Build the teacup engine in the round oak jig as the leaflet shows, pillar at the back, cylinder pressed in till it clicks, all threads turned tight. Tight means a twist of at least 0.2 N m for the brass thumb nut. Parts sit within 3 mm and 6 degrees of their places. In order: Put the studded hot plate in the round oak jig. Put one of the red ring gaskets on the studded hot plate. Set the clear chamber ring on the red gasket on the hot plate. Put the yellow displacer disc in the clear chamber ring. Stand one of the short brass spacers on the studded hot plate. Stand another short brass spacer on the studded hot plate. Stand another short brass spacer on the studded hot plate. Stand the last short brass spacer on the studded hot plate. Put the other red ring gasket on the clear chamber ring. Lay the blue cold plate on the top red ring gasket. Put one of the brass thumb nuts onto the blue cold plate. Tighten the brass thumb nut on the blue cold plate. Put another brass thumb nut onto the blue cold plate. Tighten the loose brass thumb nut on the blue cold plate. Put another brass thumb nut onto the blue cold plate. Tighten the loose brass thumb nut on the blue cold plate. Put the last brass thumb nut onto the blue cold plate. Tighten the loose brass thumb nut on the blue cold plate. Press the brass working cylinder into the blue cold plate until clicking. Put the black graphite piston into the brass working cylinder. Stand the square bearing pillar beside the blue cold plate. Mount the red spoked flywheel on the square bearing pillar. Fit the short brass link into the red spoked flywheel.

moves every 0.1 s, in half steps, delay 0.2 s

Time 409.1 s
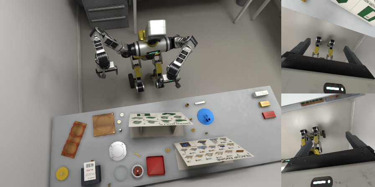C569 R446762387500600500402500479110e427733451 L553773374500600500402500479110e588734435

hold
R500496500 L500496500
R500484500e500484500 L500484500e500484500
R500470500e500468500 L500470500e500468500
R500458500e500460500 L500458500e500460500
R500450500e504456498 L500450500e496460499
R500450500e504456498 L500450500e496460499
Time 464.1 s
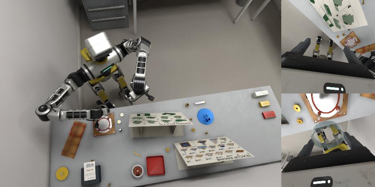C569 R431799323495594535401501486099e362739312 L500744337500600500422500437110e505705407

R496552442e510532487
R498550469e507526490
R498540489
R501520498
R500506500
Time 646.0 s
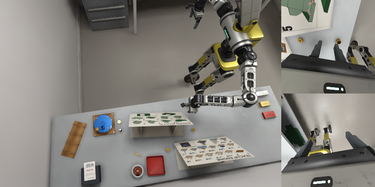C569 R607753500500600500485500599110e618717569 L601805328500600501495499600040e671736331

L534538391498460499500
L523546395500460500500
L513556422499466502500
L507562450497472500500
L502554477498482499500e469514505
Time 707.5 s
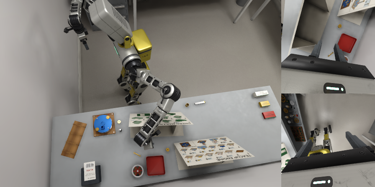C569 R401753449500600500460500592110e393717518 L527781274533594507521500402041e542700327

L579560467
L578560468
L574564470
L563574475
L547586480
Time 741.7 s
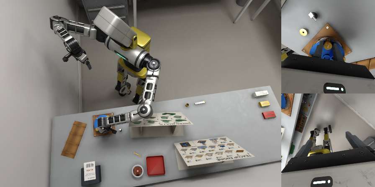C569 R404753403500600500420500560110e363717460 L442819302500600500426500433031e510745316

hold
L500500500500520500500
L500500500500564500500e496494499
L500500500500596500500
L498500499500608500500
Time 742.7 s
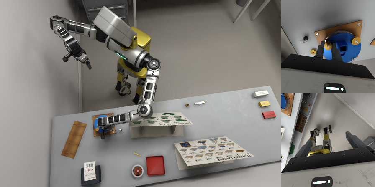C569 R404753404500600500420500560110e363717460 L442819302500600500419500558024e510744316

L498500499500610500500
L498500499500610500500
L498500499500608500500e500496500
L498500499501608498500
L498500499501610498500
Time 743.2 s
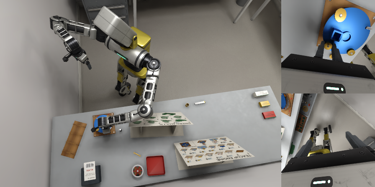C569 R404753404500600500420500560110e363717460 L442819302500600500509500600024e510744316

L498500499502610501500e500496500
L498500499502608501500
L498500499500608500500
L498500499500610500500
L500500500500610500500e498496499
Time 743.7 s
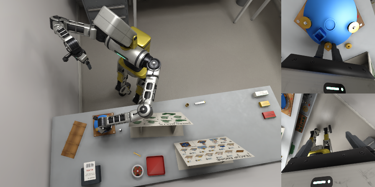C569 R404753403500600500420500560110e363717460 L442819302500600500590500543024e510744316

L500500500500610500500
L500500500500610500500
L500500500500608500500
L500498500501608498500e497496500
L500498500501610498500
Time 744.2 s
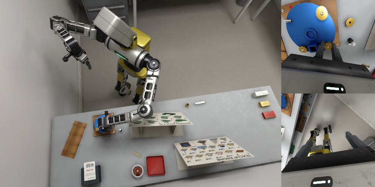C569 R404753403500600500420500560110e363717460 L442819302500600500583500444024e510744316

L500498500500590500500
L500498500500544500500
L500498500500512500500
hold
hold
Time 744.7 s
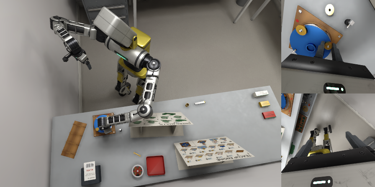C569 R404753403500600500420500560110e363717460 L442819302501600500545500411024e510744316

L500498500500500500510
L500498500500500500507
L500500500
hold
L500502500500478500500
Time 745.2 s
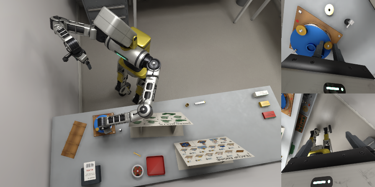C569 R404753403500600500420500560110e363717460 L442819302500600500545500411031e510744316

L500500500500434500500e497498500
L500500500500404500500
L499500502500394500500e500496500
L500502500500390500500
L500500500500390500500
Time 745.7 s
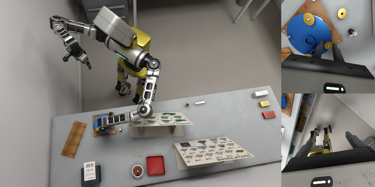C569 R404753404500600500420500560110e363717460 L442819302500600500589500454031e509744316

L502500501498390499500e500498500
L500500500498390499500
L498500499500392500500
L500500500500392500500e500498500
L502500501500390500500
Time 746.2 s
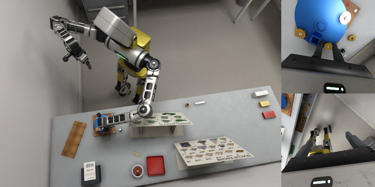C569 R404753403500600500420500560110e363717460 L442819302500600500579500562031e509744316

L499498502500390500500
L500500500500390500500e500498500
L500500500500392500500
L500500500500392500500
L500502500500390500500
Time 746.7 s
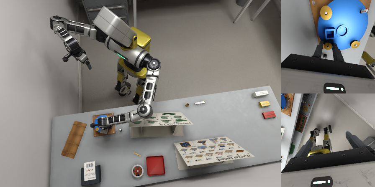C569 R404753403500600500420500560110e363717460 L442819302500600500497500600031e510744316

L500500500500390500500e496496499
L500500500500390500500
L500498500500390500500
L501500498500392500500
L500500500500392500500e496498499
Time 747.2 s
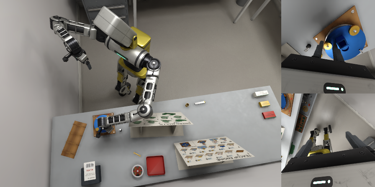C569 R404753403500600500420500560110e363717460 L442819302500600500408500538031e510744316

L500502500500390500500
L500500500500390500500
L500500500500390500500
L500500500500412500500e500496500
L502500501500456500500
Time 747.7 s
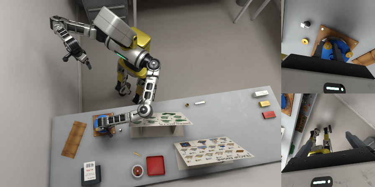C569 R404753403500600500420500560110e363717460 L442819302500600500419500441031e510745316

L500498500500488500500
L500500500
L500500500500500500485
hold
hold
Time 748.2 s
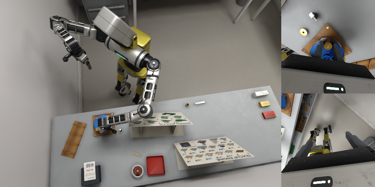C569 R404753403500600500420500560110e363717460 L442819302500600500426500432024e510744316

hold
L498500499500522500500
L498500499500566500500
L500500500500598500500
L500500500500608500500e496496499
L500500500500608500500
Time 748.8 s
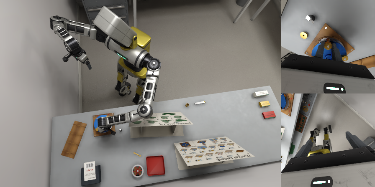C569 R404753403500600500420500560110e363717460 L442819302500600500405500469024e510745316

L500500500500608500500
L500500500500610500500
L500500500500610500500e496496499
L500500500500608500500
L500500500500608500500
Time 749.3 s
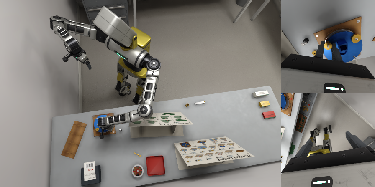C569 R404753403500600500420500560110e363717460 L442819302500600500425500566024e510744316

L500500500500610500500
L500500500500610500500e496496499
L500500500501610498500
L500500500501608498500
L500500500500608500500
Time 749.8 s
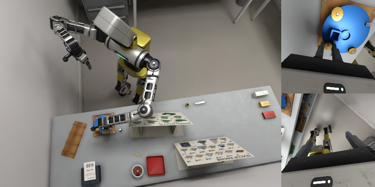C569 R404753403500600500420500560110e363717460 L442819302500600500519500598024e510744316

L500500500502610501500e498496499
L500500500503610500500
L500500500501610498500
L500500500500610500500
L500500500500608500500e500496500
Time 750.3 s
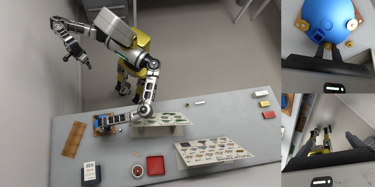C569 R404753404500600500420500560110e363717460 L442819302500600500590500544024e510744316

L498500499500608500500
L498500499500610500500
L498498499500610500500e497500500
L498498499500608500500
L498498499500588500500
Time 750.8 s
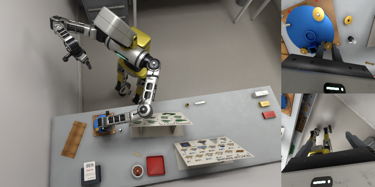C569 R404753403500600500420500560110e363717460 L442819302500600500577500436024e510744316

L498498499500546500500
hold
hold
L498498499500500500510
L498498499500500500507
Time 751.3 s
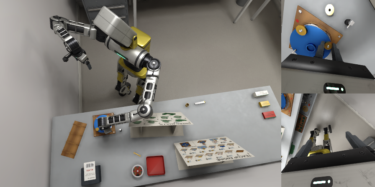C569 R404753404500600500420500560110e363717460 L442819302500600500545500411024e510744316

L500500500500494500500
L502502501500456500500e498494499
L502502501500414500500
L499498502500396500500
L500498500500392500500e500498500
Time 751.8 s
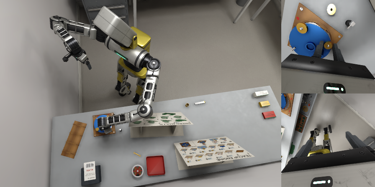C569 R404753403500600500420500560110e363717460 L442819302500600500564500423031e510744316

L500500500500390500500
L500500500500390500500
L500502500500392500500e500500500
L500500500500392500500
L500500500500390500500
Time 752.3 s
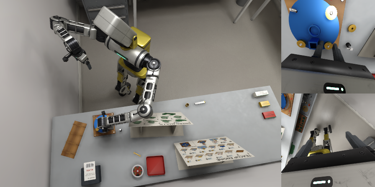C569 R404753403500600500420500560110e363717460 L442819302500600500599500516031e510744316

L500500500500390500500e496498499
L500500500500392500500
L500500500500392500500
L502500501501390498500
L500500500500390500500e500498500
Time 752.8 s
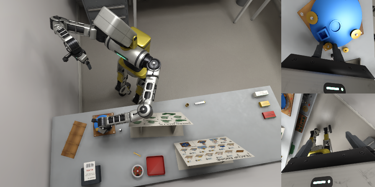C569 R404753404500600500420500560110e363717460 L442819302500600500527500596031e510744316

L500500500500392500500
L500500500500392500500
L500500500500390500500e500498500
L500500500500390500500
L500500500500390500500
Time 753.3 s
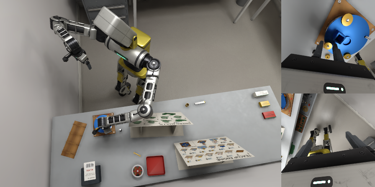C569 R404753403500600500420500560110e363717460 L442819302500600500439500579031e510744316

L500500500500390500500e500498500
L500500500500392500500
L500500500500392500500
L500500500500390500500e500500500
L500500500500396500500
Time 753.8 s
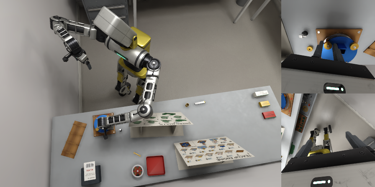C569 R404753403500600500420500560110e363717460 L442819302500600500403500477031e510745316

L500500500500434500500
L500500500500474500500
L500500500
L500500500500500500485
hold
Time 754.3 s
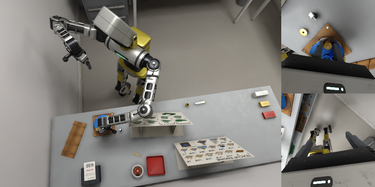C569 R404753403500600500420500560110e363717460 L442819302500600500427500432031e510745316

hold
hold
L500500500500506500500
L500500500500542500490
L500500500500584500500e496496499
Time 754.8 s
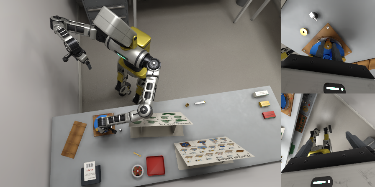C569 R404753403500600500420500560110e363717460 L442819302500600500423501436024e510745316

L498500499500606500500
L498500499500610500500
L498500499500608500500e497498500
L500500500500608500500
L498500499500610500500
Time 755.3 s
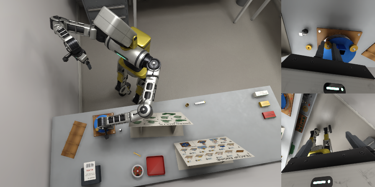C569 R404753403500600500420500560110e363717460 L442819302500600500404501529024e510744316

L498500499500610500500e500498500
L498500499500610500500
L498500499500610500500
L498500499500608500500e500496500
L498500499501608498500
